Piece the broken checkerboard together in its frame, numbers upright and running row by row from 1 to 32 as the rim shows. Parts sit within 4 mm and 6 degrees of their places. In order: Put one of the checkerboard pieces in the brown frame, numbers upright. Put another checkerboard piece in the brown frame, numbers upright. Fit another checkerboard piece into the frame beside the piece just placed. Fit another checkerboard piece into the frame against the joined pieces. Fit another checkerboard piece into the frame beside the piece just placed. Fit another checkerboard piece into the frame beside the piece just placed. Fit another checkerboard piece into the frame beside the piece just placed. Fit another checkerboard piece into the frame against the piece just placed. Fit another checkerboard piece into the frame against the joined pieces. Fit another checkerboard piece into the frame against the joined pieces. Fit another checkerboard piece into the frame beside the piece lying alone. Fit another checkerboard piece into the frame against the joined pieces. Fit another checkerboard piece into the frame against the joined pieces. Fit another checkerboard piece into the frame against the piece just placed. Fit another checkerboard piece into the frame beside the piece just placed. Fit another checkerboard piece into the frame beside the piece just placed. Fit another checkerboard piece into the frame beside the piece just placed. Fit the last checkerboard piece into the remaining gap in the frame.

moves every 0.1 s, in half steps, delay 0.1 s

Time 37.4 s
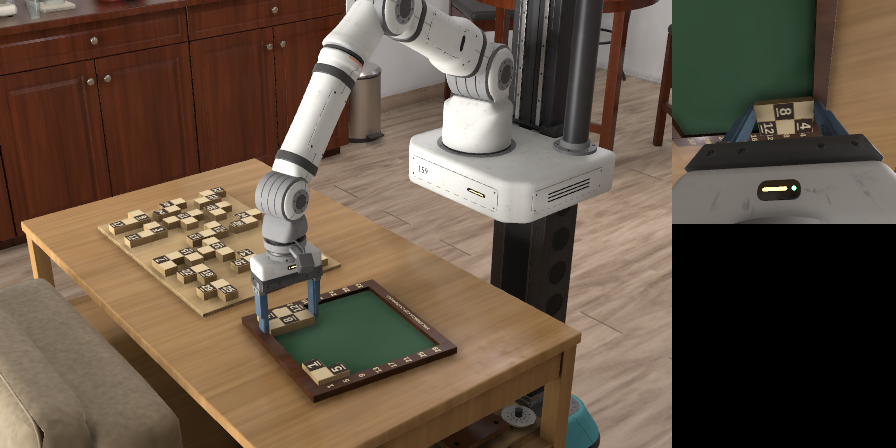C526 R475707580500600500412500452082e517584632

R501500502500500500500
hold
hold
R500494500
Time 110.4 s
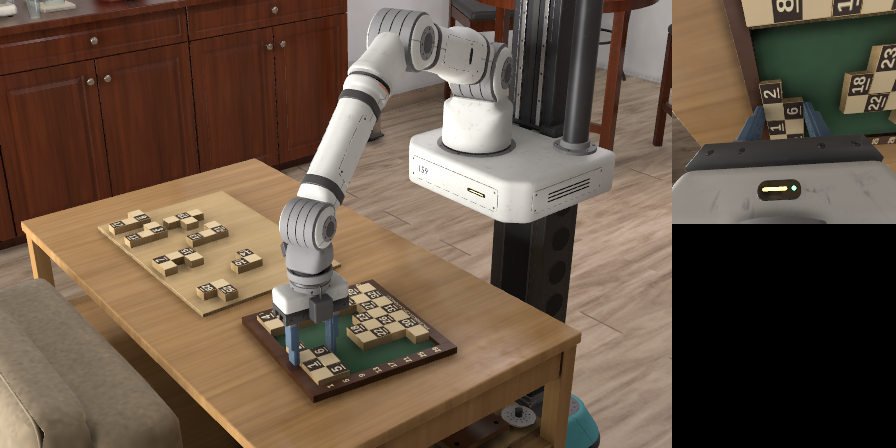C526 R485707554500600500588500547055e525597620

R500500500500500500506
R500500500500500500500
hold
hold
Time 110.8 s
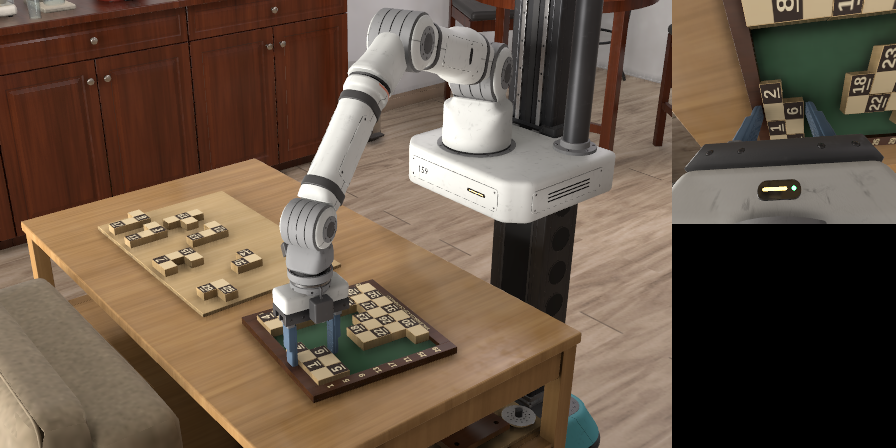C526 R485707553500600500588500547065e525597620

R500494500
R500490500
R500482500
R501476502
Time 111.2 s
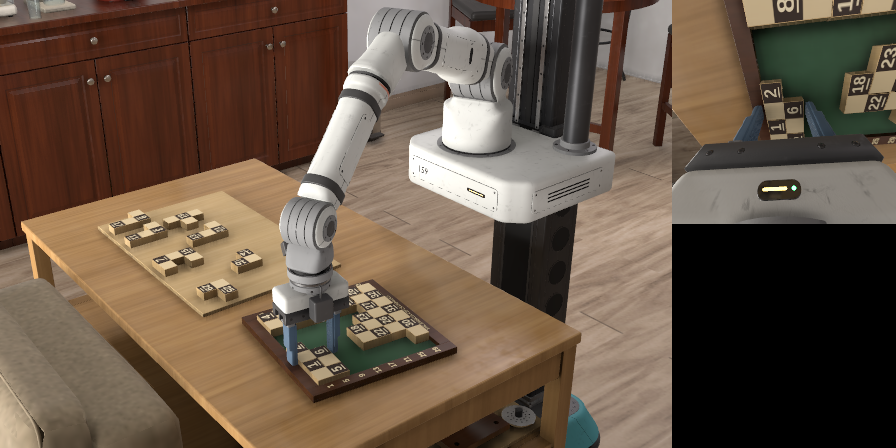C526 R485706553500600500588500547061e525596620

R494470506
R486470516500498500503
R469474537500496500500
R453480559500496500500
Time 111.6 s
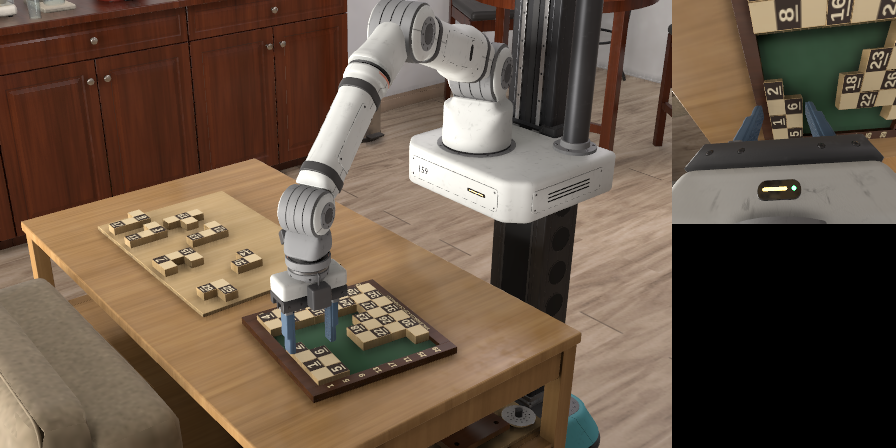C526 R484701555499600500588500547061e525593622

R435490580500496500500
R426494591500494500500
R422498596500494500500
R420498597500494500500
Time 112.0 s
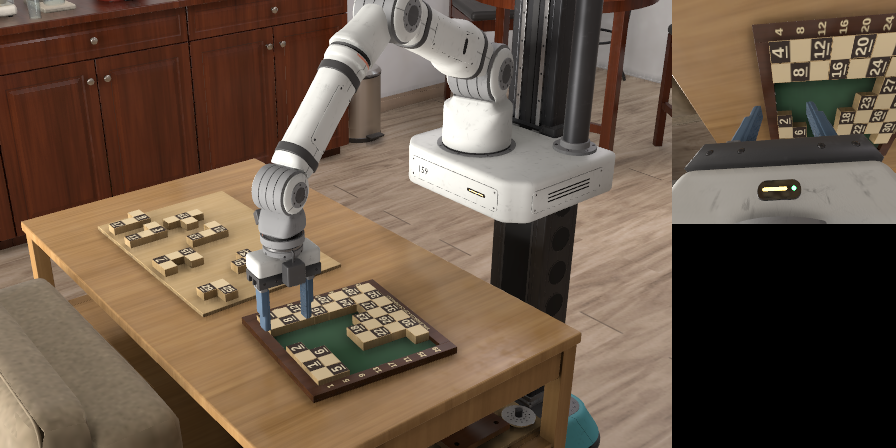C526 R472699569500600500586501550064e519586630

R420500597502494499500
R422502596502494499500
R423506598500494500500
R423508595500494500500
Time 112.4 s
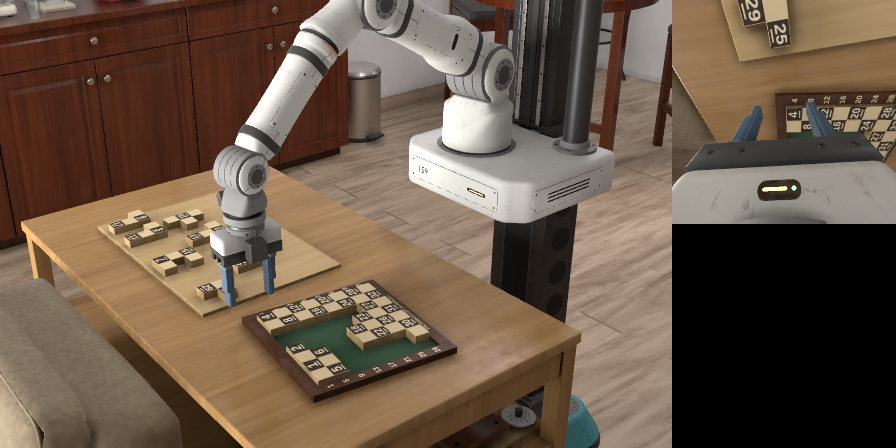C526 R457699589500600500584500554064e509583640

R429512586500494500500
R440514572501494502500
R459512550501496502500
R478506529
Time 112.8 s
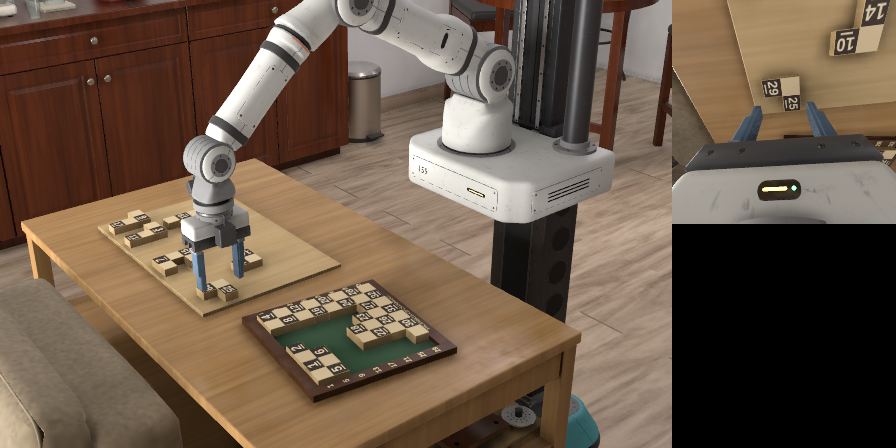C526 R443701606500600500582500558064e501584649

R490504511
hold
R500500500
hold
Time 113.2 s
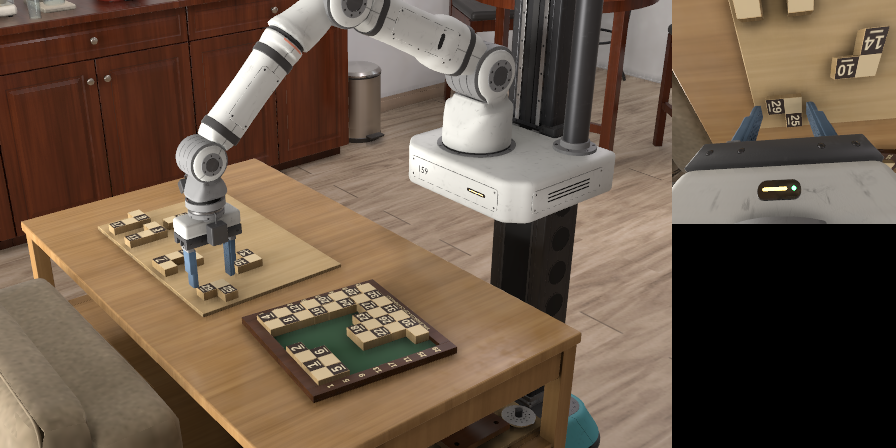C526 R439702610500600500581500558064e499585651

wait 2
R500508500
R500516500
R501520502
R501518502
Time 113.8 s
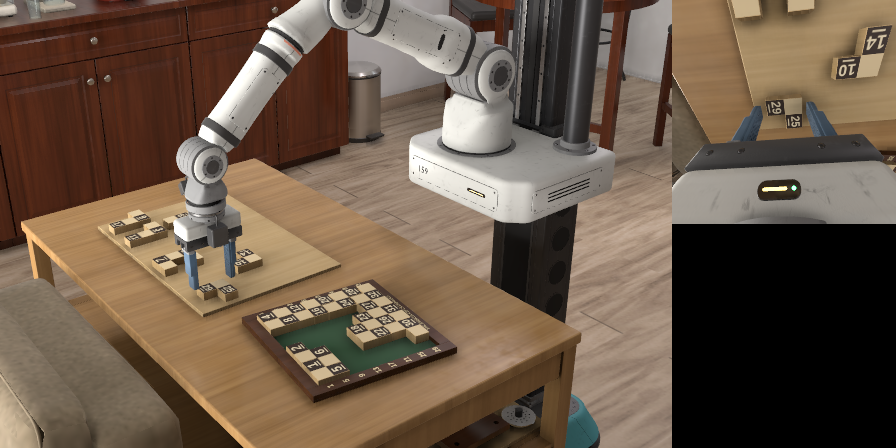C526 R439704610500600500581500558064e499586651

R501514502
R500508500500500500481
hold
hold
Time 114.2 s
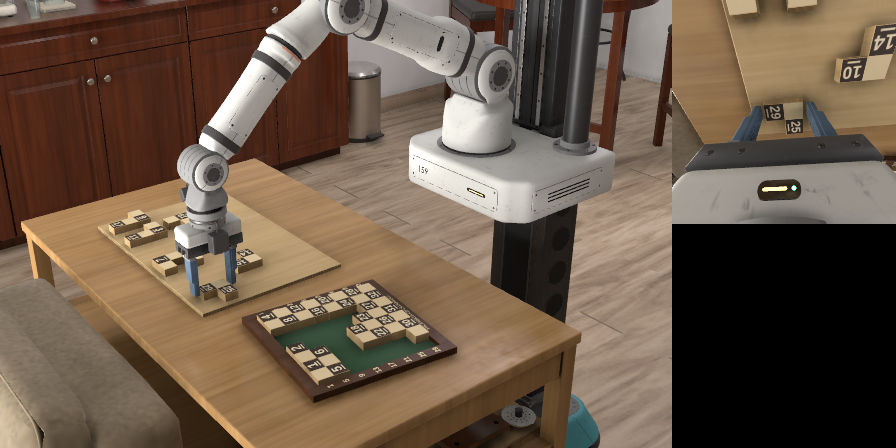C526 R440707610500600500581500558064e498588650

hold
hold
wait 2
R500492500
R500486500
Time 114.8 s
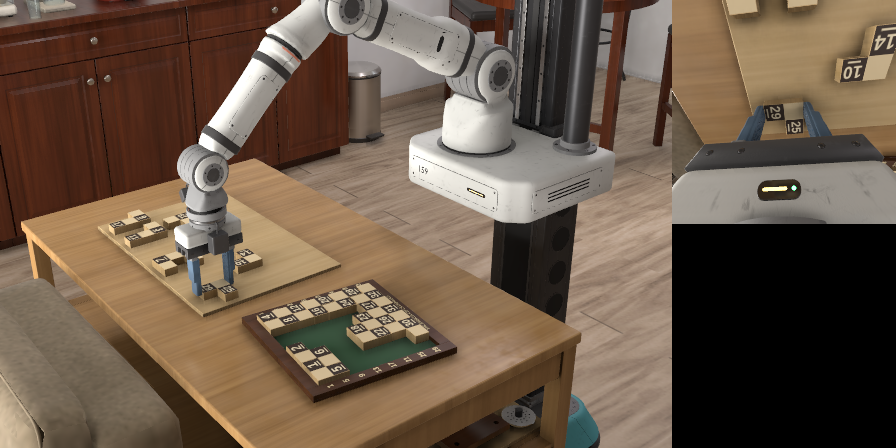C526 R440707610500600500581500558054e498588650

R500474500
R502468499
R506466498500494500500
R515470493500486500500
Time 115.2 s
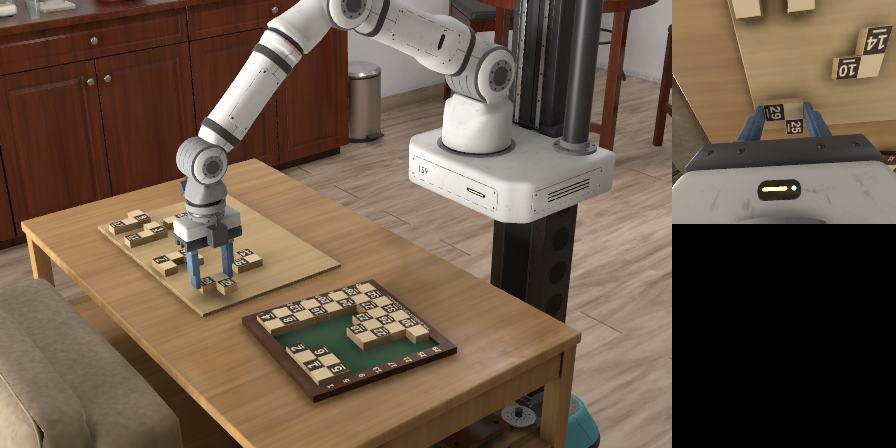C526 R439702610500600500581500558054e499585651

R532476484500470500500
R551482472500452500500
R567488464500436500500
R578494459502426499500
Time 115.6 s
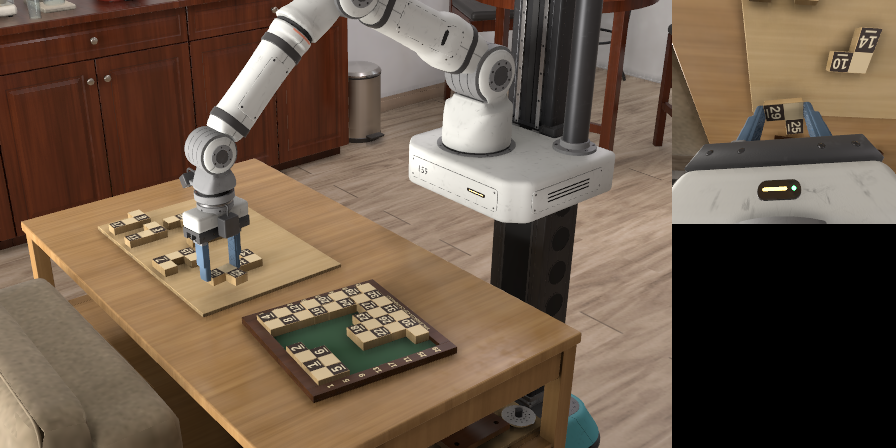C526 R445697607499600500568500573054e504580650

R583498456501422497500
R583500456499420498500
R583500456499420498500
R582498457500420500500
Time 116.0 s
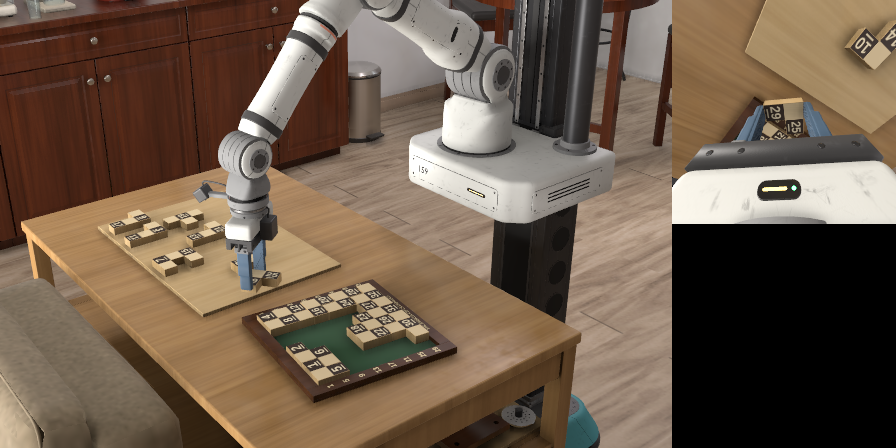C526 R461697598500600500522500598054e512576645

R583498456500420500500
R583498456500420500500
R583500456499420498500
R582500457499420498500
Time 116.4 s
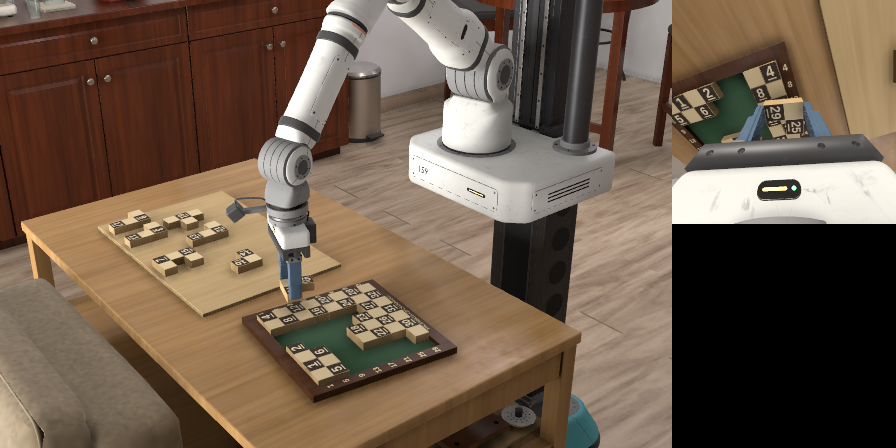C526 R478697589500600500466500594054e521573639

R582500457500422500500
R582498457500422500500
R583498456500420500500
R582500457499420498500
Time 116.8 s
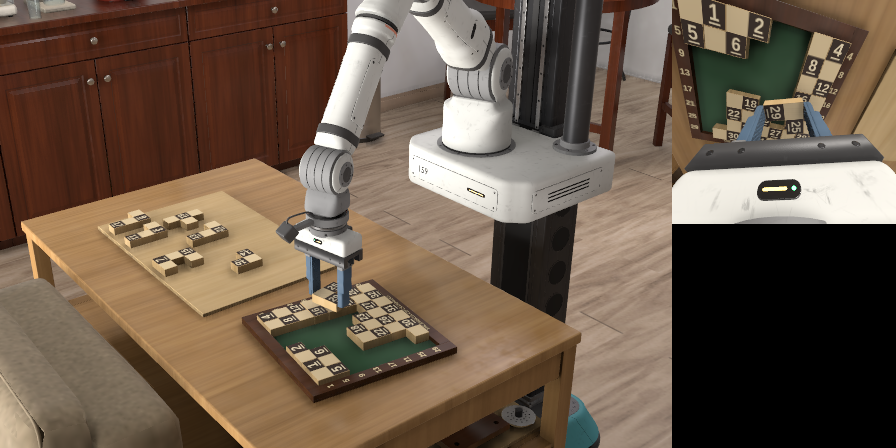C526 R494697580500600500422500562054e529571634

R582502457499420498500
R583504456500420500500
R583508456500420500500
R582514457500422500500
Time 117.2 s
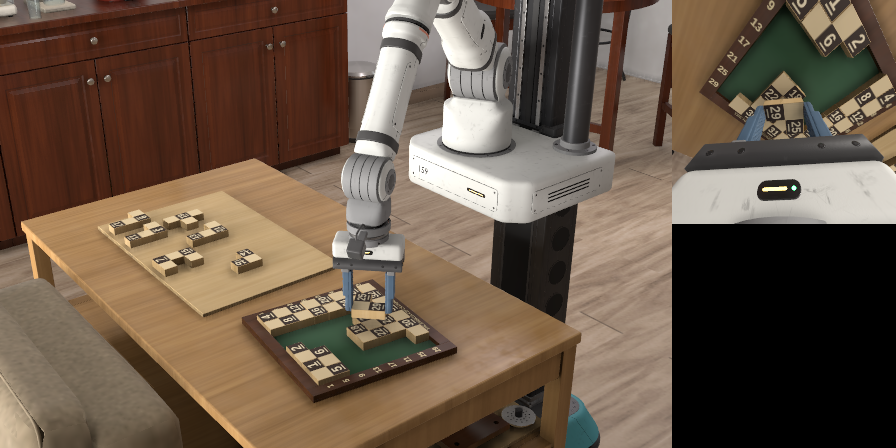C526 R511697571500600500401500511054e538571629

R572518460499430498500
R562520467499440498500
R542518477500458500500
R525512486500476500500
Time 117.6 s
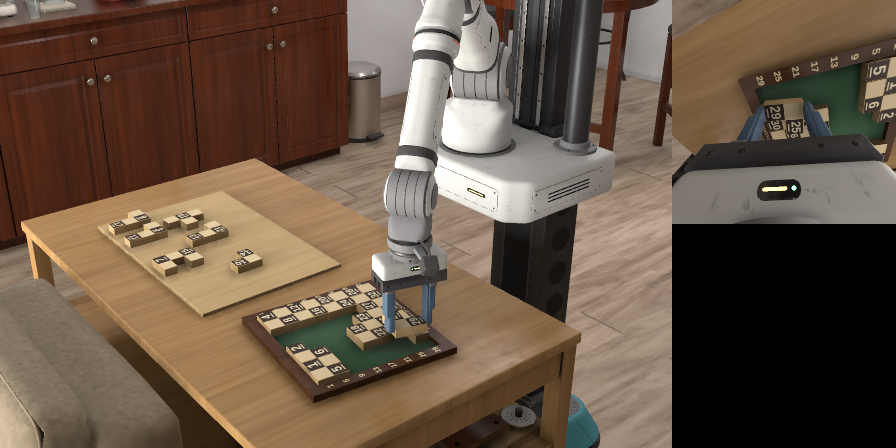C526 R526700563500600500408500462054e546575624

hold
hold
R500500500500500500500
hold
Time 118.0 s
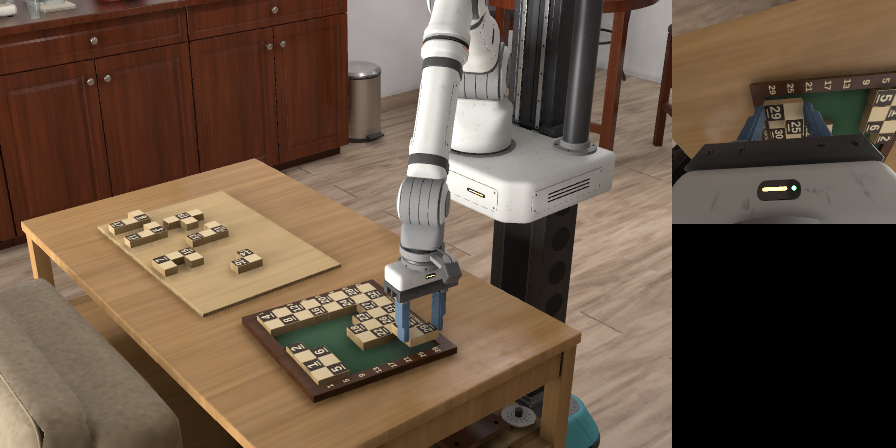C526 R529702561500600500412500452054e548576622

hold
hold
R500502500
R500504500
R500506500
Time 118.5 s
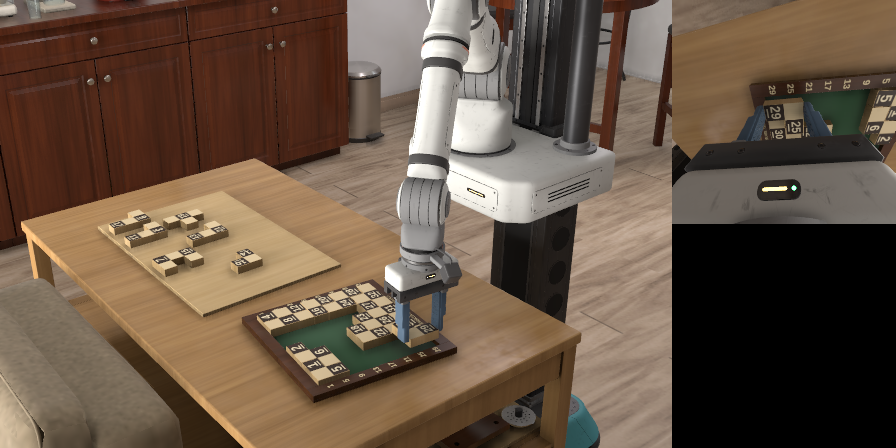C526 R529702561500600500412500452054e548576622

R500508500
R501510502
R501512502
R502512503
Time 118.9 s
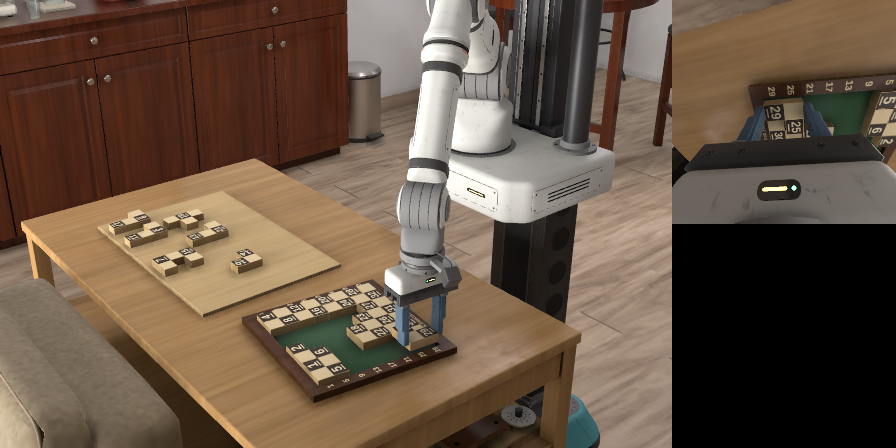C526 R529704561500600500412500452054e548577621

R503512501
R503510501
R502508499
R500506500
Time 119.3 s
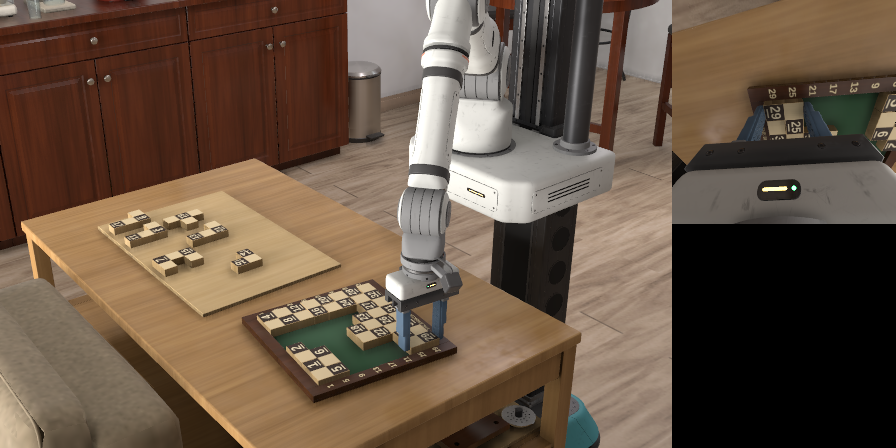C526 R529706561500600500412500452054e548579620

hold
hold
R500502500500500500510
R500502500500500500507
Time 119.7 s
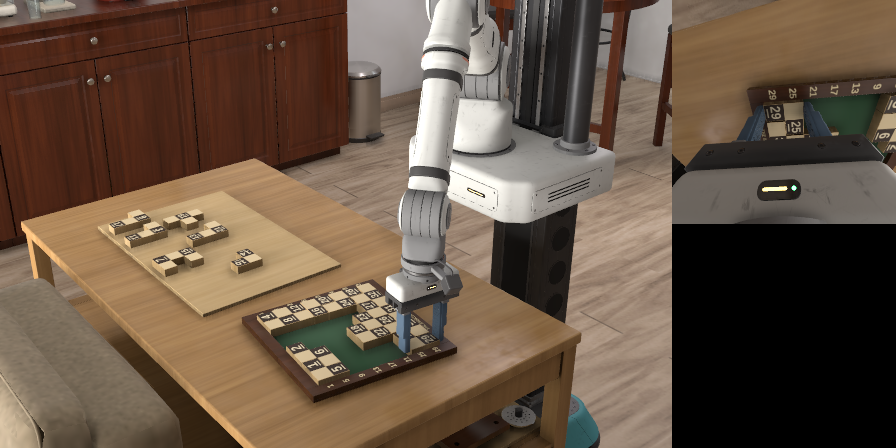C526 R529707561500600500412500452054e547579620

hold
hold
R501496502
R500492500
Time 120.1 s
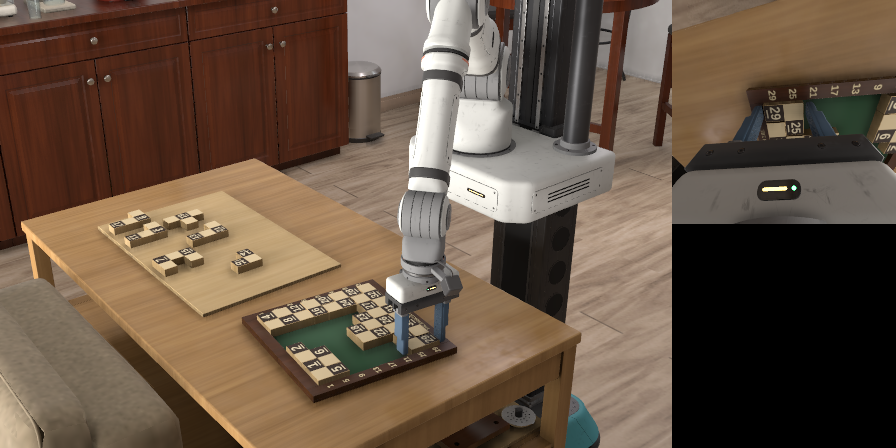C526 R529708561500600500412500452061e547579620

R500484500
R500478500
R496472505500502500500
R490470511500504500500
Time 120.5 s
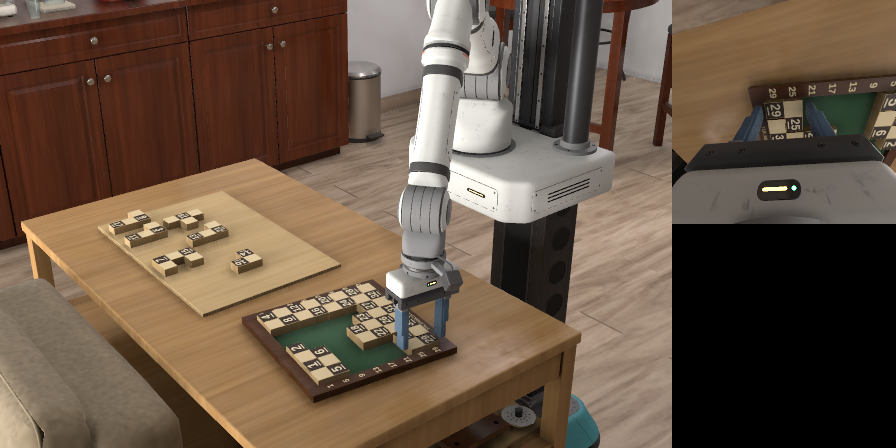C526 R529705561500600500412500452061e548578621

R476470525500510500475
R455476548500520500500
R433484570500528500500
R417492585500534500500
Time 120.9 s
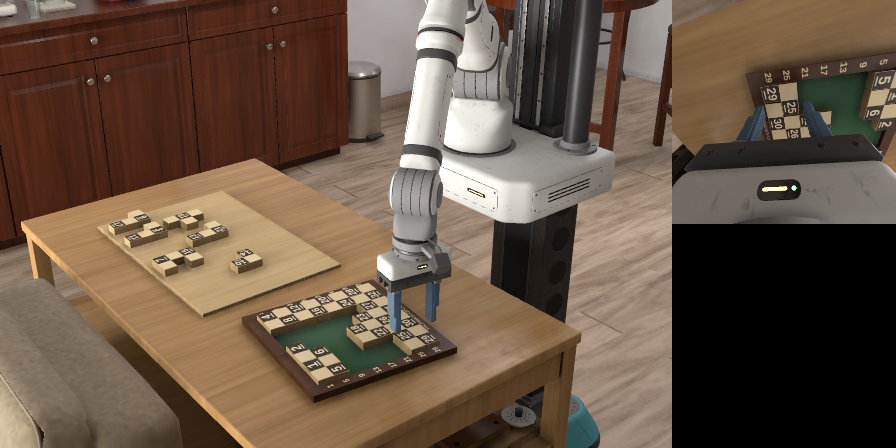C526 R525699566500600500409500458051e546572626

R411496591500536500500
R409498595500538500500
R410498596500538500500
R410500596501538502500
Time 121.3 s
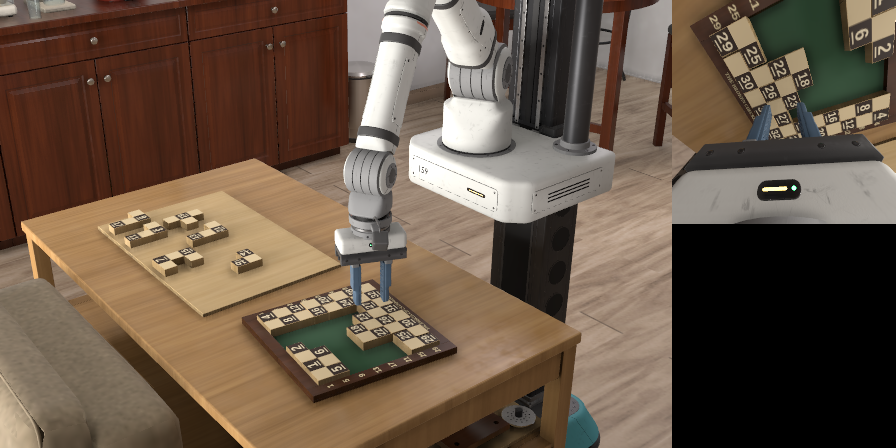C526 R508698584500600499402500482036e536567635

R409500595501538502500
R409500595501538502500
R407498596502538499500
R407500596502538499500
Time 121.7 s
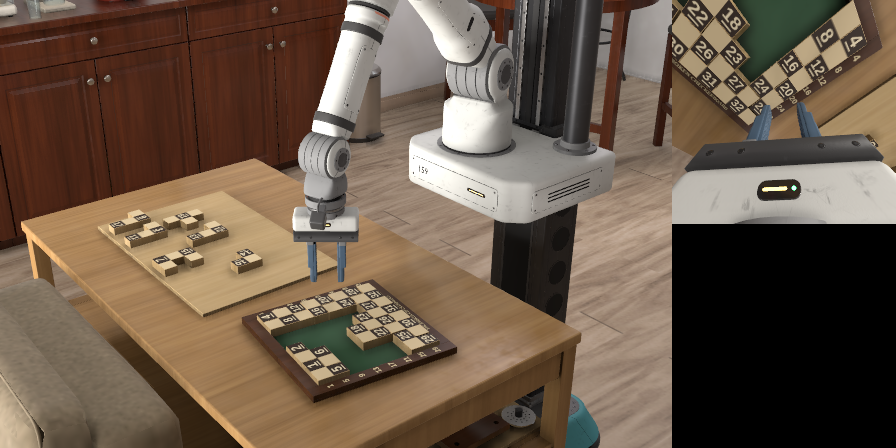C526 R489698603500600499400500509036e525564645

R409500595500538500500
R409500595501538502500
R409498595501538502500
R409500595501538502500
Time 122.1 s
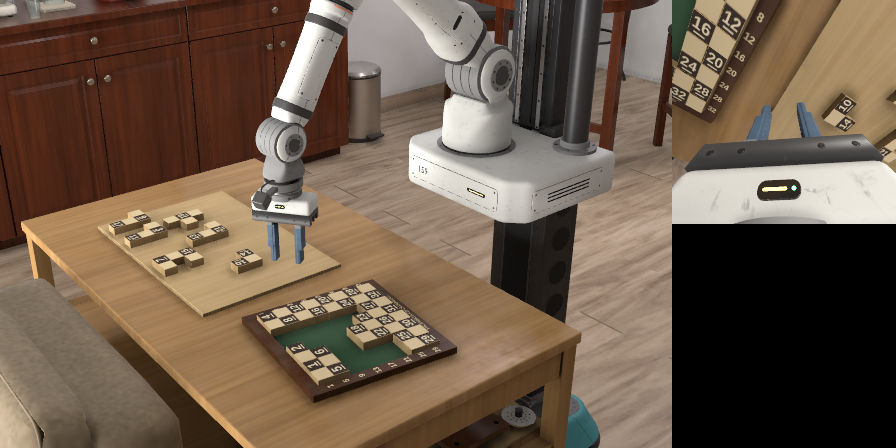C526 R471698623500600499406501535036e514564656

R409500595501538502500
R409500595501538502500
R409504595502538499500
R409508595502538499500
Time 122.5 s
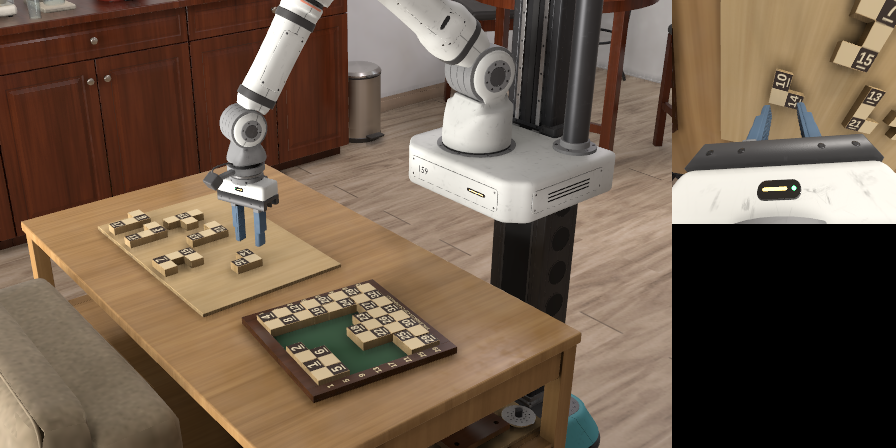C526 R453698642500600500419500558036e505567668

R413510590501536502500
R423512581501532502500
R442512561500524500500
R463510538500514500500
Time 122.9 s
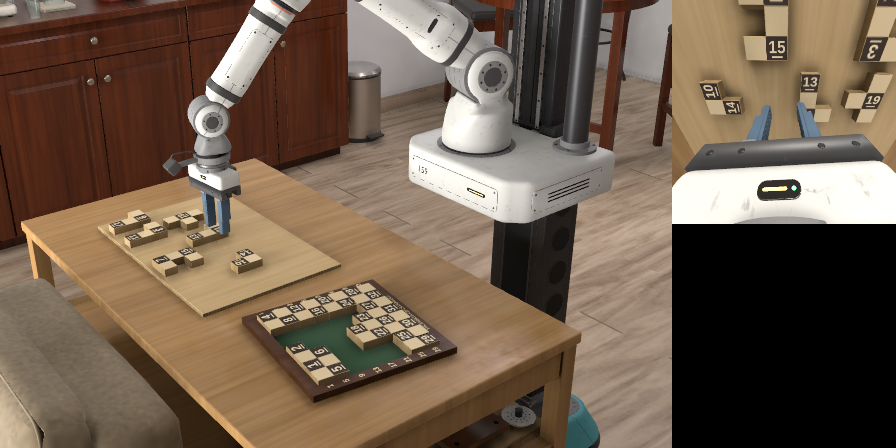C526 R436700660500600500436500577036e495572678

R483506518501508502500
hold
hold
R500500500
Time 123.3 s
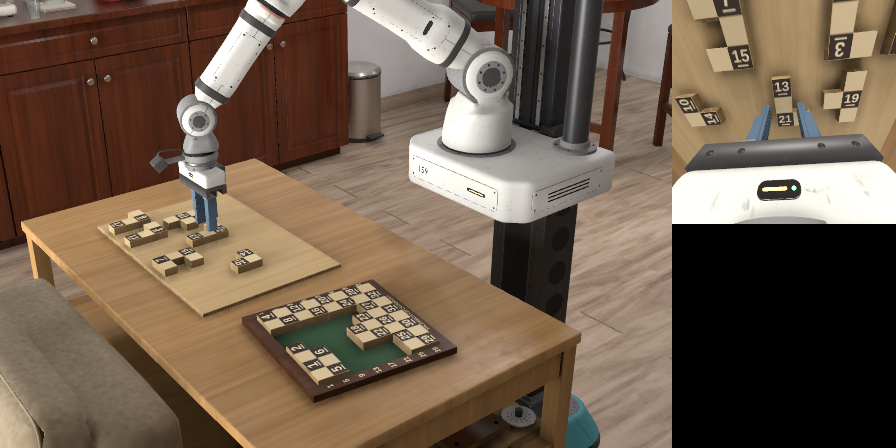C526 R431701665500600500442500581036e492575681

hold
R500502500
R500510500
R500518500
R502522499
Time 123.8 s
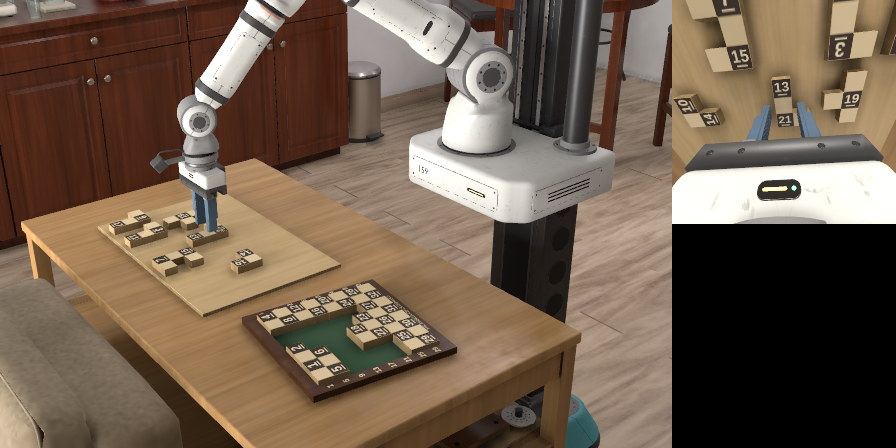C526 R430702665500600500442500581036e492576681

R500520500
R500514500
R500508500500500500481
hold
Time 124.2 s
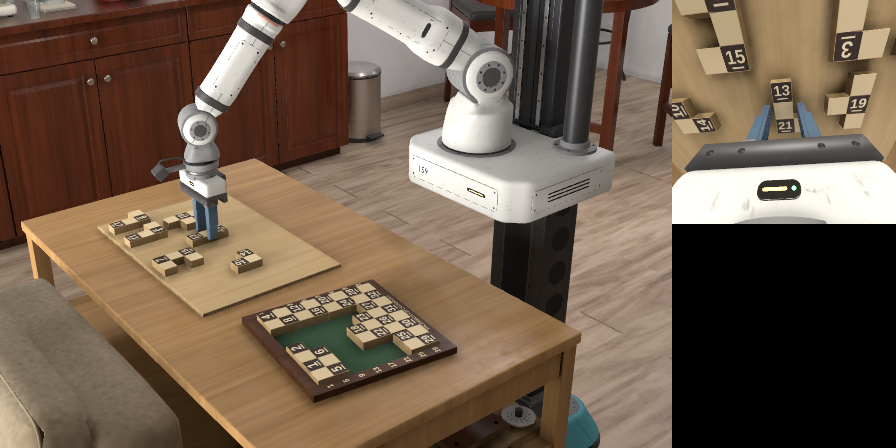C526 R431706665500600500442500581036e490578680

hold
hold
hold
hold
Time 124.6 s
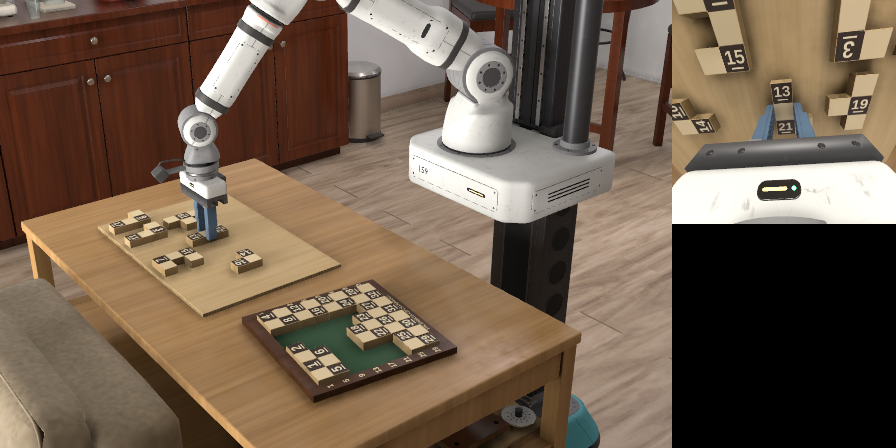C526 R431707665500600500442500581026e490578680

R500498500
R500492500
R500484500
R501474502
R502468499
R506466494
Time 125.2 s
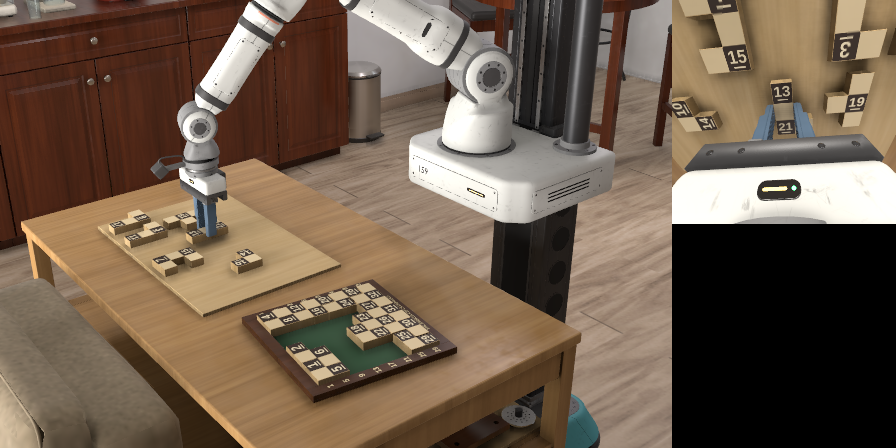C526 R431704665500600500442500581026e491577680

R512470482
R530476462
R547482436500502500500
R564490415500504500500
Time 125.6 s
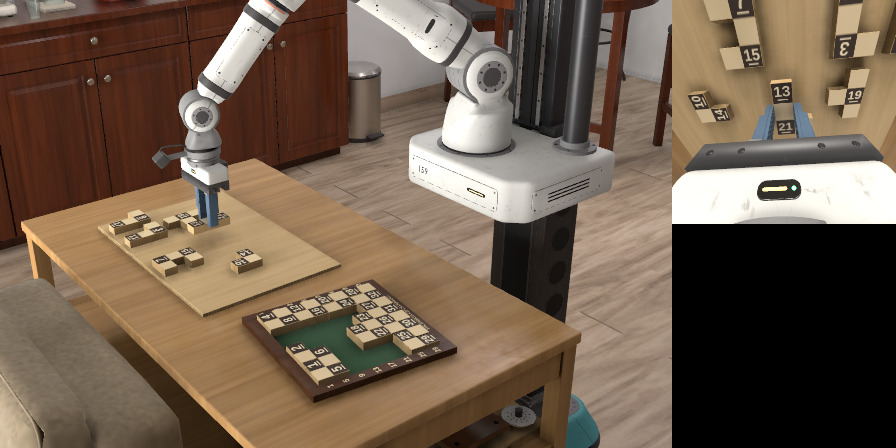C526 R433698662500600500442500581026e495572679

R573494403
R577498398499504498500
R577498398
R577500398499504498500
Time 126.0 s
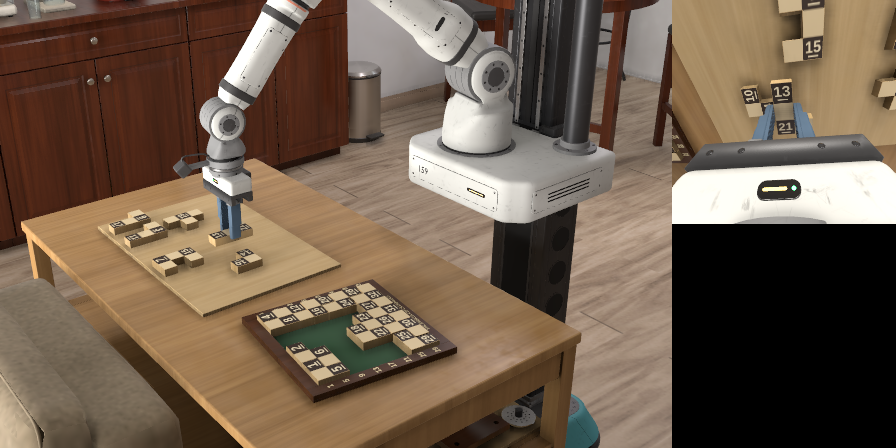C526 R447697643500600500444500583026e503568669

R577500398500504500500
R577498398500504500500
R577498398
R577500398499504498500
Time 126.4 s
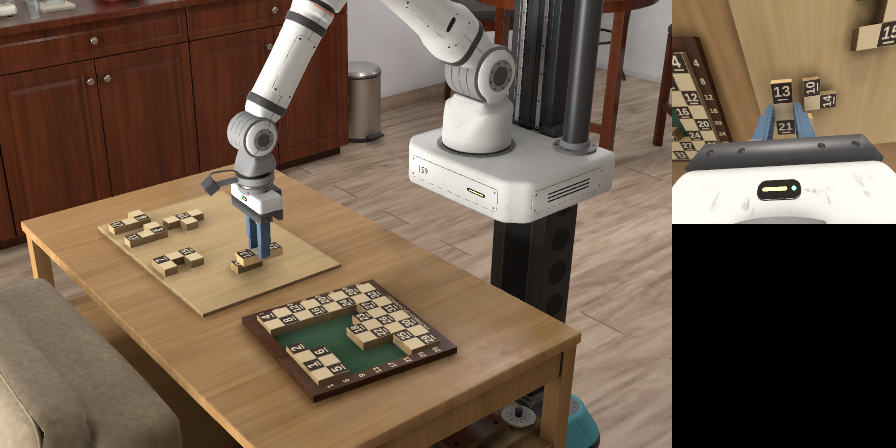C526 R462697622500600501446499584026e511567657

R577500398
R577500398500504500500
R577500398498504501500
R577500398
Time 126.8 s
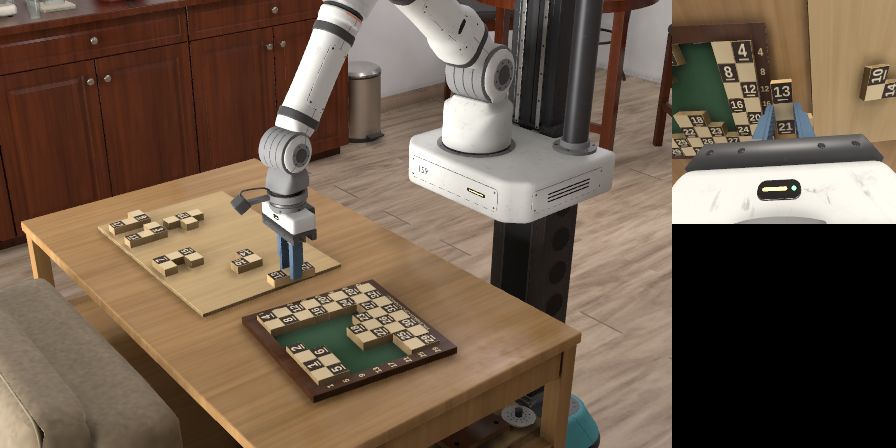C526 R477697601500600501448499585026e520568645

R577500398499504498500
R577500398
R577504398499504498500
R577508398
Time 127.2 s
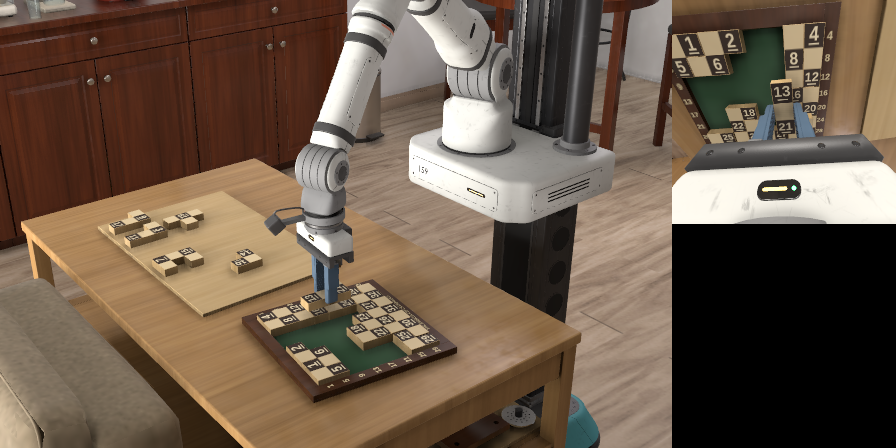C526 R493697581500600501450499587026e528572635

R575514399500504500500
R569518408
R559520421
R540516448497502499500
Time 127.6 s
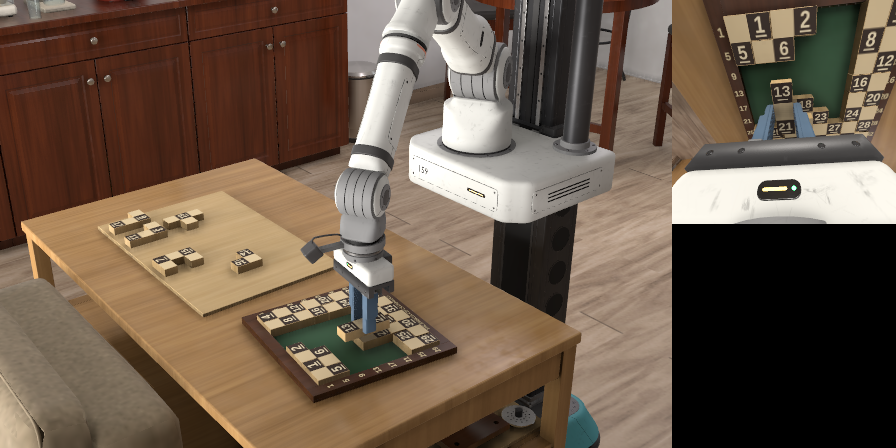C526 R508699560500600501453499588026e537580624

R522512471
R508506490
hold
hold
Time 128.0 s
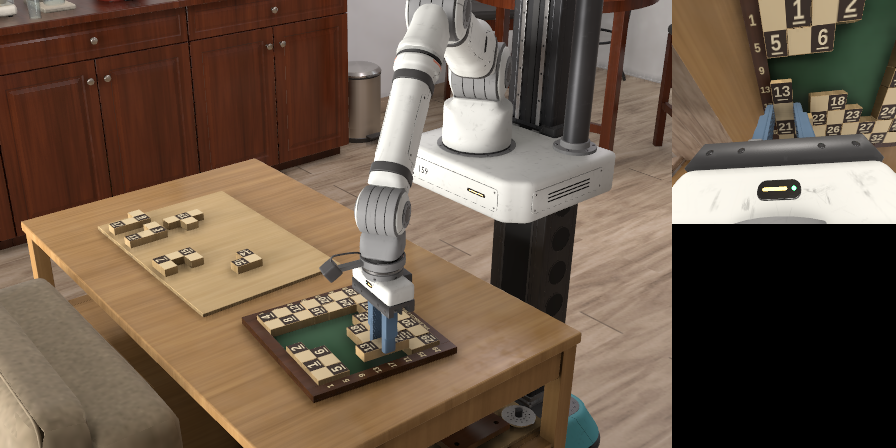C526 R513702553500600500453500588026e540584619

R500498500
hold
R500500500
R500502500
R500504500
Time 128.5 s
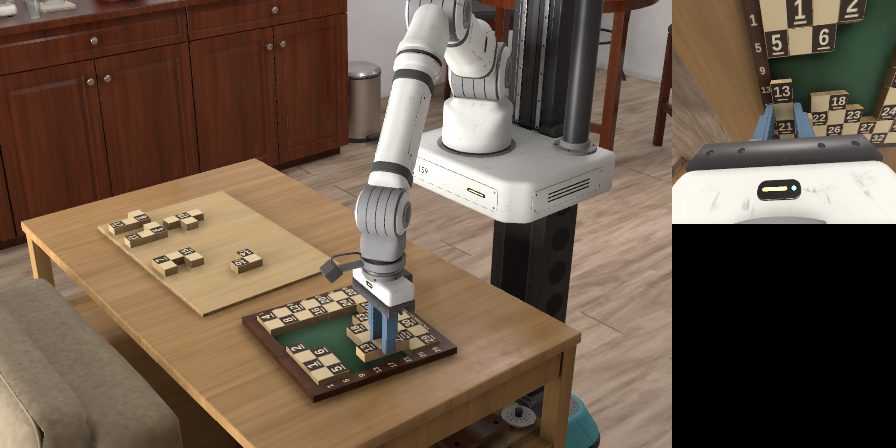C526 R513702553500600500453500588026e540584619

R500504500
R501506502
R501510502
R501512502
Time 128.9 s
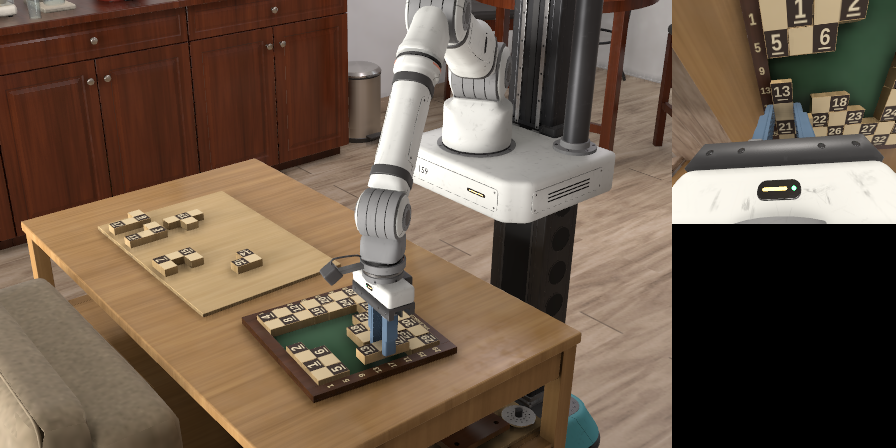C526 R513703553500600500453500588026e540585619

R503512501
R503510501
R503510501498498501500
R503510501
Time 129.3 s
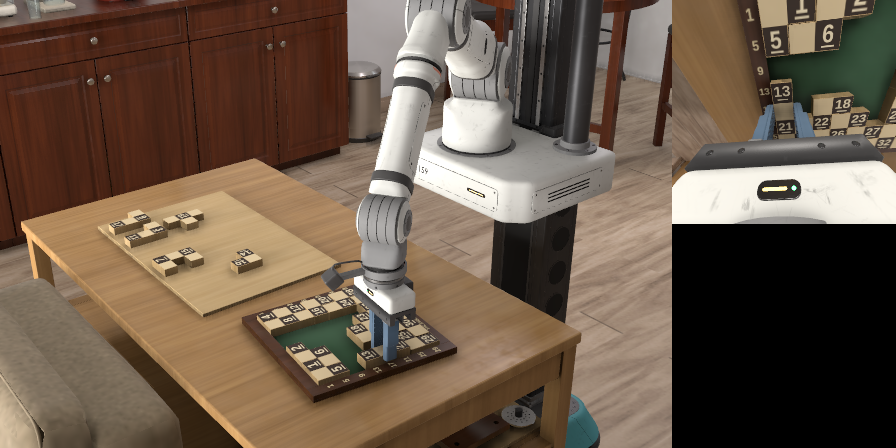C526 R514706553500600500453500588026e539586618

R501508502
R500504500
hold
R500502500
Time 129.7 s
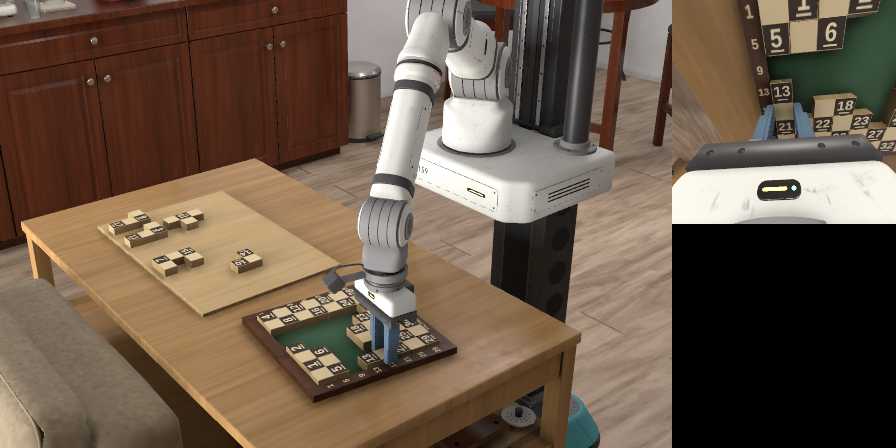C526 R514707553500600499453500588026e539587618

hold
hold
R500502500500500500510
R500502500500500500507
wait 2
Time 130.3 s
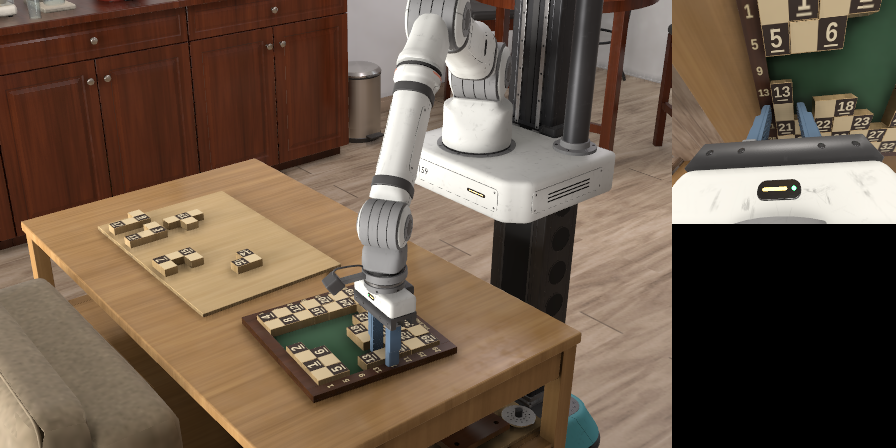C526 R514708553500600500453500588035e539587618

R500496500
R500492500
R500484500
R500478500
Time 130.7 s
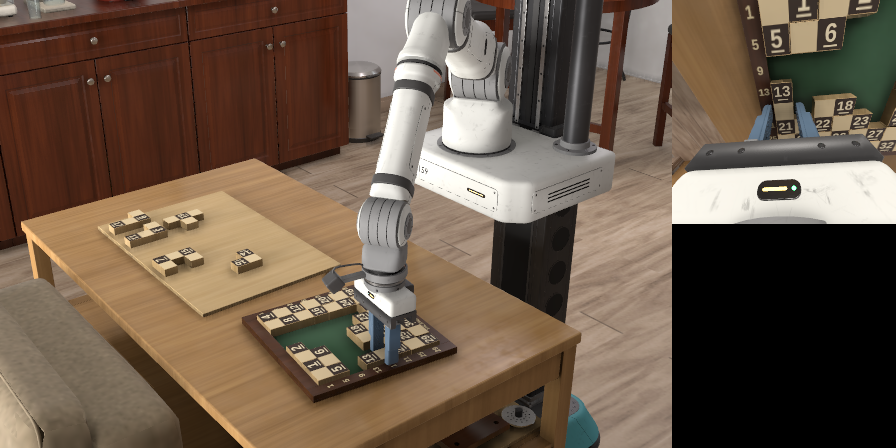C526 R514707553500600499453500588033e539587618

R498472504500502500500
R492468510500506500500
R476468525500516500531
R456476550500532500500
